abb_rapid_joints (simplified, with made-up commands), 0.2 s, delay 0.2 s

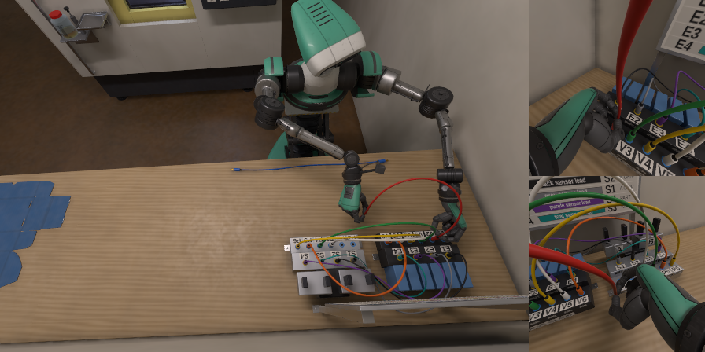R joints 126 7 -109 73 -114 58 -53, 706 87 116, 37 52 -77, 82 -58 0, 0, tips 18 37 107, 20 53 108, 7 46 62, -10 43 55, -22 42 51. L joints 113 51 -99 67 71 -38 90, 786 338 89, 51 -49 -70, -70 -72 0, 0, tips 18 -38 106, 20 -53 108, 6 -45 62, -10 -44 55, -22 -42 51. Torso joints 156. Base. Camera 966 -238 1003, -45 -3 -89, 3 100 -5
T_ROB_R: MoveAbsJ [126.4,7.5,-109.3,72.8,-113.7,57.5,-52.6], v10, fine, tool0;
T_ROB_R: g_MoveTo 0.0;
T_ROB_R: Set_thumb [18.4,37.1,106.8];
T_ROB_R: Set_index [20.2,53.1,108.4];
T_ROB_R: Set_middle [6.8,45.6,62.3];
T_ROB_R: Set_ring [-10.0,42.9,55.3];
T_ROB_R: Set_little [-21.8,41.8,50.6];
T_ROB_L: MoveAbsJ [112.9,50.9,-99.2,67.4,70.9,-38.4,89.9], v10, fine, tool0;
T_ROB_L: g_MoveTo 0.0;
T_ROB_L: Set_thumb [18.2,-38.3,106.4];
T_ROB_L: Set_index [20.3,-53.2,108.3];
T_ROB_L: Set_middle [6.5,-45.1,62.4];
T_ROB_L: Set_ring [-10.1,-43.7,55.3];
T_ROB_L: Set_little [-21.8,-42.0,50.6];
Set_torso [155.7];
Set_base [0.0,0.0,0.0];

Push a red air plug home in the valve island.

T_ROB_R: MoveAbsJ [126.4,7.4,-109.3,72.6,-113.6,57.6,-52.7], v10, fine, tool0;
T_ROB_R: Set_thumb [18.9,48.7,99.8];
T_ROB_R: Set_index [20.9,42.1,101.2];
T_ROB_R: Set_middle [6.8,45.5,62.4];
T_ROB_R: Set_ring [-10.7,43.7,55.3];
T_ROB_R: Set_little [-21.3,41.7,50.9];
T_ROB_L: MoveAbsJ [112.8,50.8,-99.3,67.2,71.0,-38.3,89.8], v20, fine, tool0;
T_ROB_L: Set_thumb [20.9,-60.4,92.4];
T_ROB_L: Set_index [23.6,-33.2,93.3];
T_ROB_L: Set_middle [6.5,-45.1,62.5];
T_ROB_L: Set_ring [-10.2,-43.8,54.9];
T_ROB_L: Set_little [-21.4,-42.0,50.9];
Set_base [0.1,0.0,0.0];
